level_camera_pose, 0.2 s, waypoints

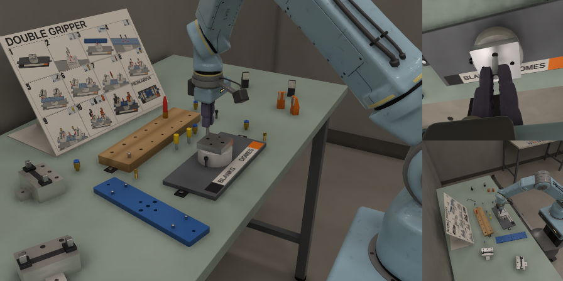R 0 443 969, 0 100 0, 47 0 88, 7. Base. Camera 549, 1 45 89, 100 -2 0
R500611492500600500547500588007 B500500500

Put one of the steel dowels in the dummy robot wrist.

R500612492500600500547500588000
